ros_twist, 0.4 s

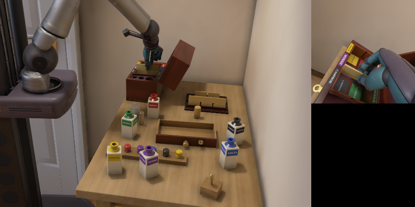R 424 321 119, -8 6 -100, 22 98 4, 0, tips 15 38 124, 24 51 125, 6 52 125, -10 43 56, -22 42 51. Base. Camera 443 -1122 667, 1 89 -45, 100 0 3

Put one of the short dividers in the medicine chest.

twist: {linear: {x: -0.001, y: 0.002, z: -0.022}, angular: {x: 0.00, y: 0.00, z: 0.00}}
gripper: {position: 0.000}
thumb: {thumb_x: 0.000, thumb_y: 0.000, thumb_z: 0.000}
index: {index_x: 0.000, index_y: -0.002, index_z: -0.002}
middle: {middle_x: 0.000, middle_y: 0.000, middle_z: 0.000}
ring: {ring_x: 0.000, ring_y: 0.000, ring_z: 0.000}
little: {little_x: 0.000, little_y: 0.000, little_z: 0.000}
cmd_vel: {linear: {x: 0.000, y: 0.000}, angular: {z: 0.000}}
